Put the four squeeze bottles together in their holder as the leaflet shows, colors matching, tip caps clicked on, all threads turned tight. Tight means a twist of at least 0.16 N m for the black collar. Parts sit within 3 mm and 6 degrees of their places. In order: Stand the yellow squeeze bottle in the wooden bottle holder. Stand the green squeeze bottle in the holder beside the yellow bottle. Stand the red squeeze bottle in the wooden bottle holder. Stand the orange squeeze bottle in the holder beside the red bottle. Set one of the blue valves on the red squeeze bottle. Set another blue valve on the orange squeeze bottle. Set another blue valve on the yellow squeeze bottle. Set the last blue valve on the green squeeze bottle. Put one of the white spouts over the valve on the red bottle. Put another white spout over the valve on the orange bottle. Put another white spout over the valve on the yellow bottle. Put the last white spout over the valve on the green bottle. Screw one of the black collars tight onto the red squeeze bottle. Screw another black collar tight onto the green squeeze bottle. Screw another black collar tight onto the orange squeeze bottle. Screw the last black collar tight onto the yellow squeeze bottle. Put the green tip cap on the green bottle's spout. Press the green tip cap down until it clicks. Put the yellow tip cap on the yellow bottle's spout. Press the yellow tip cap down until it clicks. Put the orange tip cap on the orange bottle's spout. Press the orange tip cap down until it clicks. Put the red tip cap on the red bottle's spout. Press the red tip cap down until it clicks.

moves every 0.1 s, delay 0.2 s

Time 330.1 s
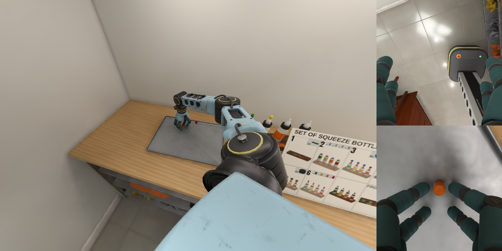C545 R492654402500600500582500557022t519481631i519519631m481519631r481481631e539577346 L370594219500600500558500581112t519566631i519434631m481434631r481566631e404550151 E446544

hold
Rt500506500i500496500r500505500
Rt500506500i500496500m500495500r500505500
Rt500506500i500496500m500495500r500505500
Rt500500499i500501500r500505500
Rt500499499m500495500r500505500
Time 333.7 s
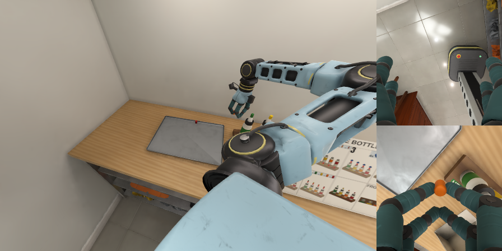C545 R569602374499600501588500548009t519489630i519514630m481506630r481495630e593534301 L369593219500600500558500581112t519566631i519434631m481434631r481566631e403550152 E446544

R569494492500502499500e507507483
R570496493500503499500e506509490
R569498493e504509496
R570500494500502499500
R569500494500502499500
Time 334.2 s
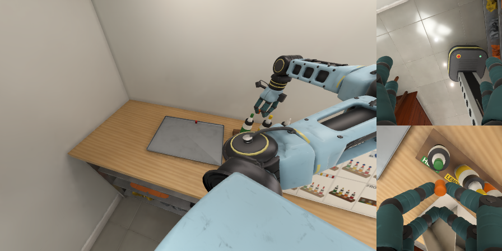C545 R598599370499600500589500545009t519489630i519514630m481506630r481495630e596536294 L369594219500600500558500581112t519566631i519434631m481434631r481566631e403550152 E446544

R569500495500503499500
R566502495
R560505496500502499500
R543511497
R526515498
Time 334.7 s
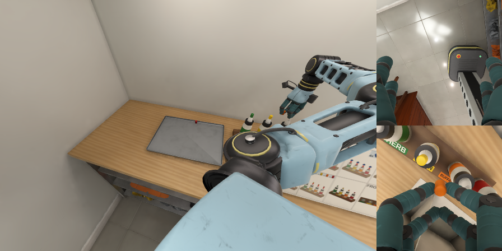C545 R627599368499600500591501542009t519489630i519514630m481506630r481495630e596541300 L369593219500600500558500581112t519566631i519434631m481434631r481566631e403550152 E446544

R511513499
hold
hold
hold
hold
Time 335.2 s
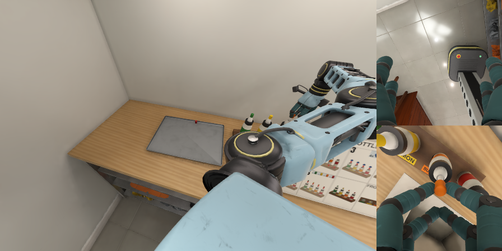C545 R636604368499600500591501541009t519489630i519514630m481506630r481495630e595545303 L369593219500600500558500581112t519566631i519434631m481434631r481566631e403550151 E446544

hold
R500502500
R500504501
R500505501
R500506500
R500506499
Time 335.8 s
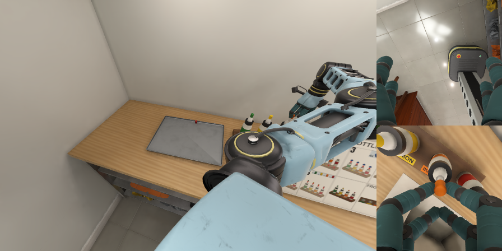C545 R636605368500600500591500541009t519489630i519514630m481506630r481495630e595546303 L369593219500600500558500581112t519566631i519434631m481434631r481566631e403550152 E446544

R500506499
R500506499
R500506499
hold
hold
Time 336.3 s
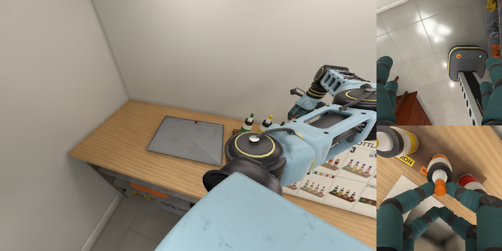C545 R636608368500600500591500541009t519489630i519514630m481506630r481495630e596547303 L369593219500600500558500581112t519566631i519434631m481434631r481566631e403550152 E446544

R500500499
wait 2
Rt500506498i500490496m500491496r500509496
Rt500501500i500501500m500501500r500501500
Rt500498500i500502500m500502500r500498500
Rt500496500i500504500m500504500r500496500
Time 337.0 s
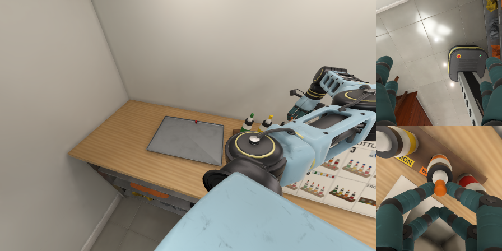C545 R636609368500600500591500541010t519488631i519514631m481506630r481494630e596547303 L369593219500600500558500581112t519566631i519434631m481434631r481566631e403550152 E446544

R499501502t500489500i500510500m500513500r500486500
R497503505t500477500i500523500m500525501r500474501
R496505507t500481500i500518500m500524500r500475500
R496507507i500511500m500517500r500482500
R497508506m500509500
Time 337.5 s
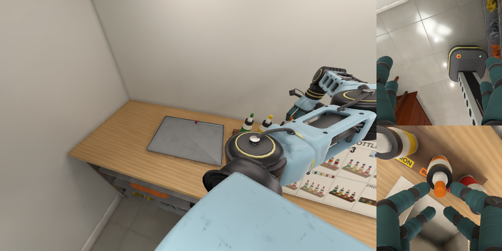C545 R635609369500600500591500541040t519473631i519529631m481522631r481478632e595548305 L369593219500600500558500581112t519566631i519434631m481434631r481566631e403550152 E446544

R498509505
R499509503
R499510502
R499510501
R499512500
